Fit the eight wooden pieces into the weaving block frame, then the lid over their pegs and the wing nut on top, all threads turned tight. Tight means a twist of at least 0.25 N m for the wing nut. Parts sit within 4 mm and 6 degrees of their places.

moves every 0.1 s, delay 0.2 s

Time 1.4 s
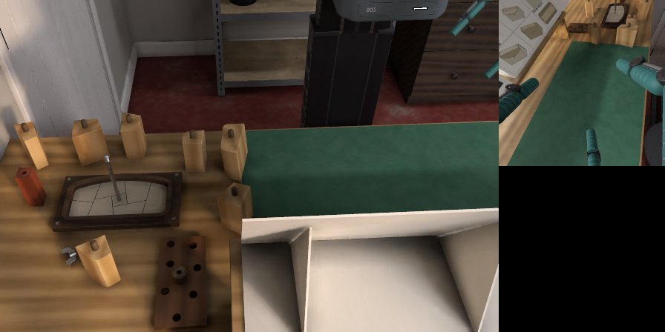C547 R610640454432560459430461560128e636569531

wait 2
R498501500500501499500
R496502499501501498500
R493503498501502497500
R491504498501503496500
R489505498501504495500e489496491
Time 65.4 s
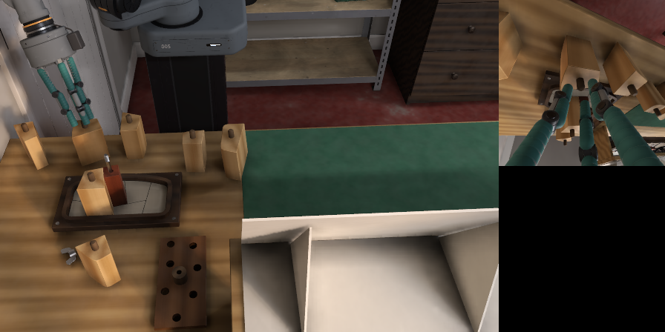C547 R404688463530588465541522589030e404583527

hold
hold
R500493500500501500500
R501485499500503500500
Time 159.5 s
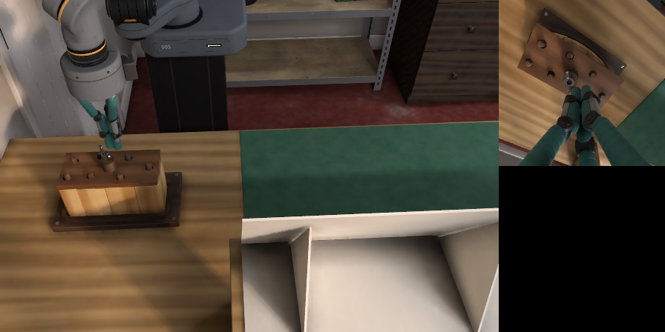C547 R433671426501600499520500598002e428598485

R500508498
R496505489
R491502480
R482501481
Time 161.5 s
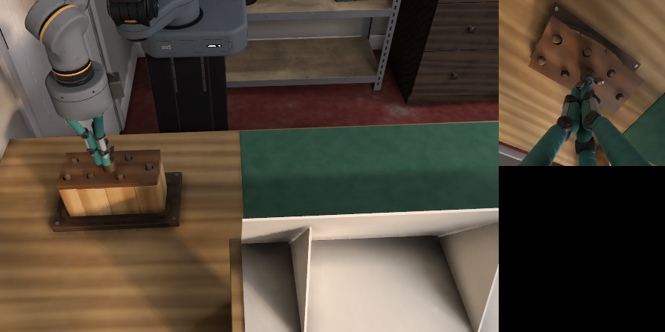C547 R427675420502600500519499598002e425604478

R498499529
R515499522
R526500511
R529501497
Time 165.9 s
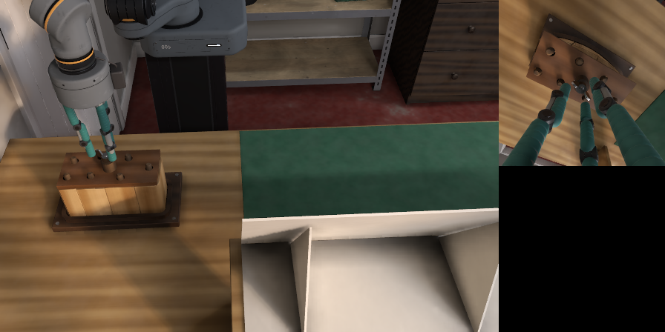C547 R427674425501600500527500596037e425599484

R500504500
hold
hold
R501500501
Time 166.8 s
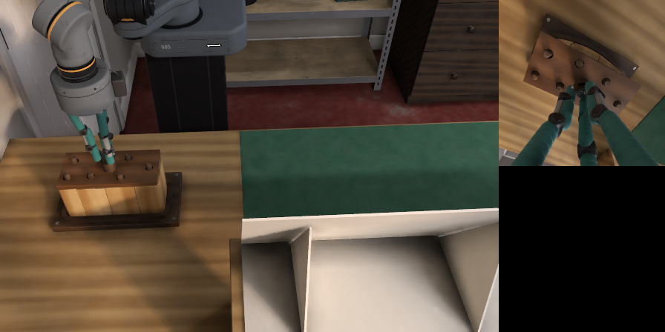C547 R427677425501600500528500596018e424600484

R501500501500539499500
R501500501500538499500
R501500500500529499500
R501500500500520500500e498502501
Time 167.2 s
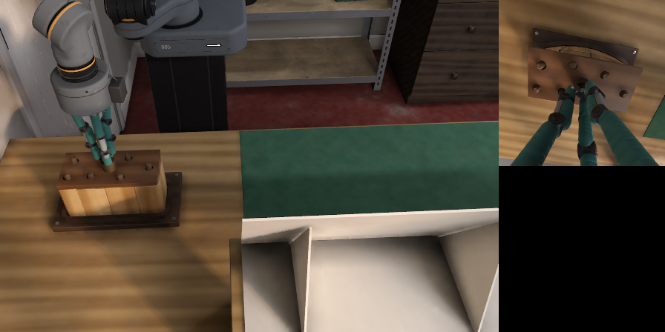C547 R427677425501600499561500579018e425599484

R501500500500516500500
R501500500500516500500
R501500500500516500500
R501500500500514500500
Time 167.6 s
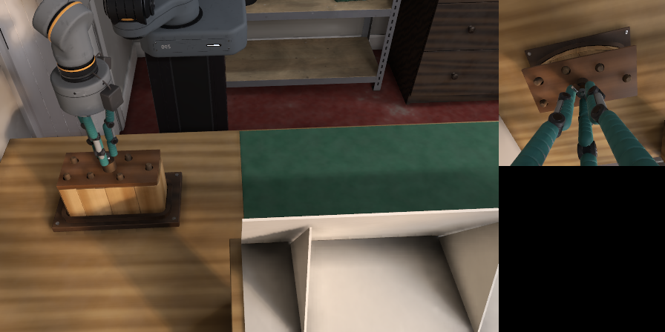C547 R427677425501600500584500554018e424600484

R501500500500511499500
R501500500500508499500
R501500500500506500500
R501500500500505500500
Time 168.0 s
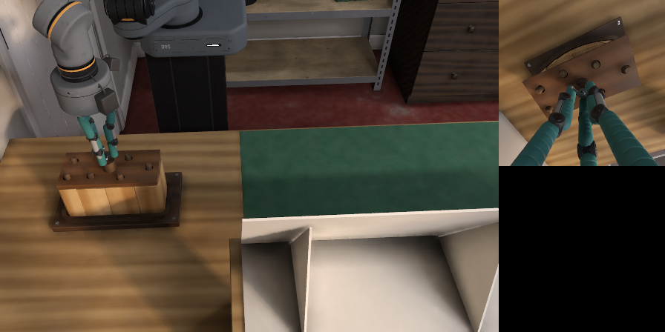C547 R427677425501600500593499536018e424600484

R501500500500505500500
R501500500500506500500
R501500500500506500500
R501500500500506500500
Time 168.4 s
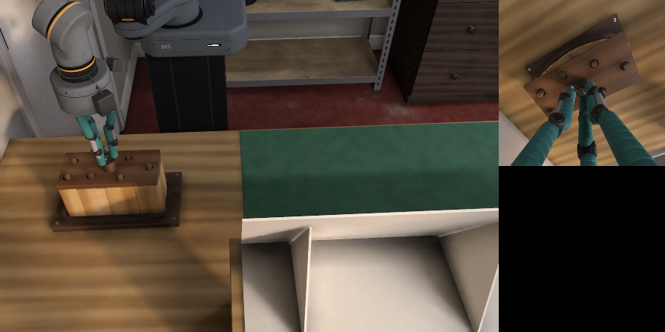C547 R427677425501600500596499530018e425600484

R501500500500506500500
R501500500500506500500
R500500500500500500500
hold
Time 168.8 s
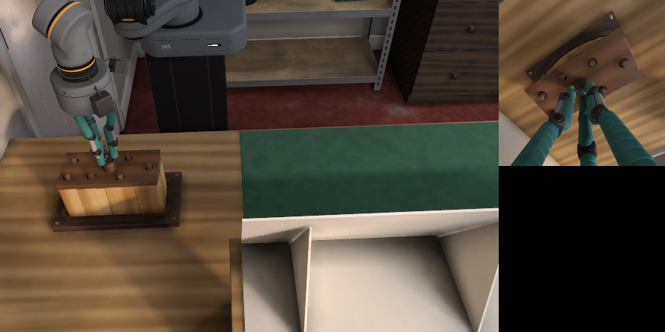C547 R427677425501600500597499522018e425599484

hold
hold
hold
R500500500500499500514
hold
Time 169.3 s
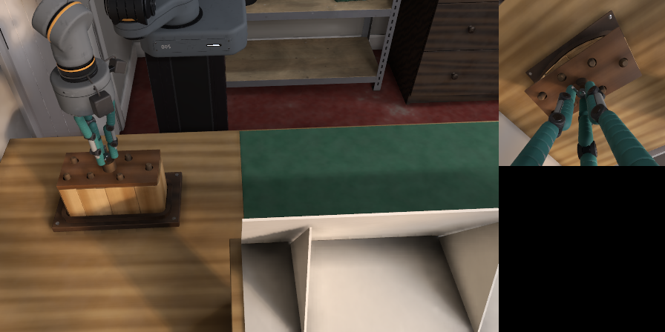C547 R427677425501600500598499522018e425599484

hold
hold
hold
R500500500
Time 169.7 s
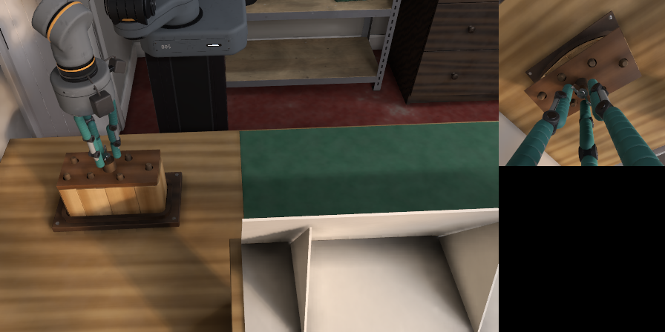C547 R427677425501600500597499523032e424599484

hold
R500496500
R500491500500500500505
R500484503
R501479506500500500515
R502476512
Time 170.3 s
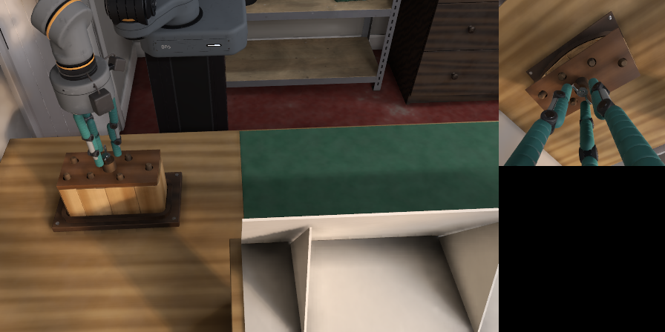C547 R427676425501600500597499523034e425599484

R503476517500500500521
R503477520
R503478521501500500520
R503478521
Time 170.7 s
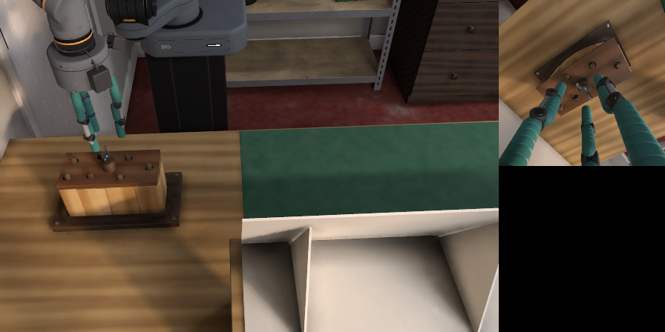C547 R428666430501600499597499523055e425595489

R503478521501500501515
R503481518
R502487513501500500500
R501494507
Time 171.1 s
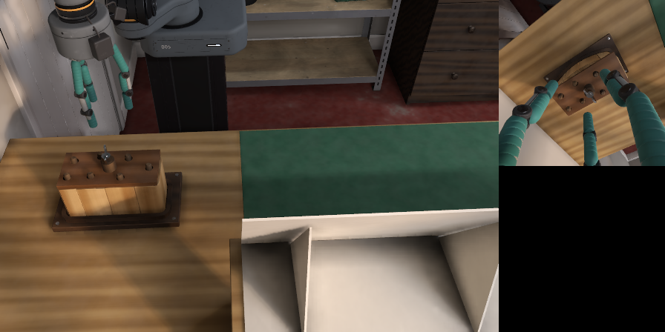C547 R428656439501600499597500523080e425590498

hold
R500500500
hold
hold
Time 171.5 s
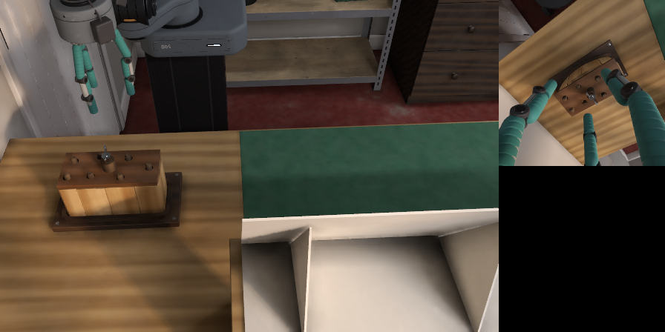C547 R429653442501600499597500523080e426588501

R500500500
hold
hold
hold
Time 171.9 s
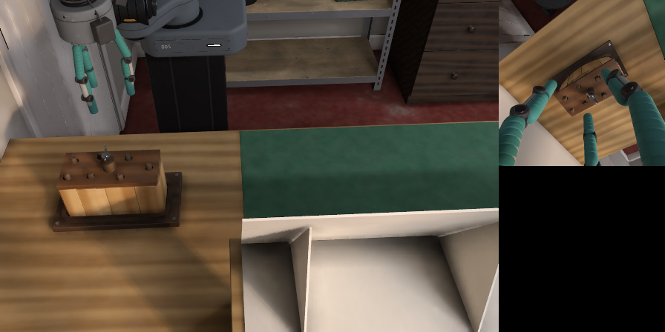C547 R429652442501600500597499523080e426588500

hold
hold
hold
hold
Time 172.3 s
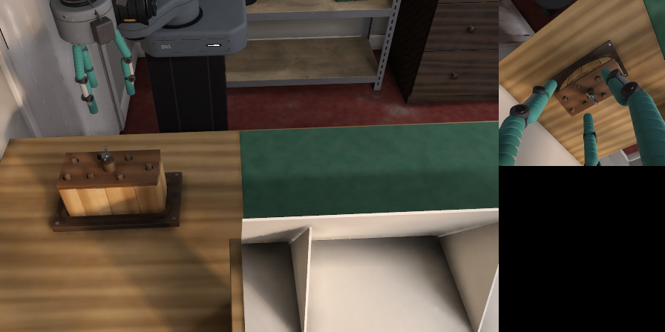C547 R429652442501600500597499523080e426588500

done
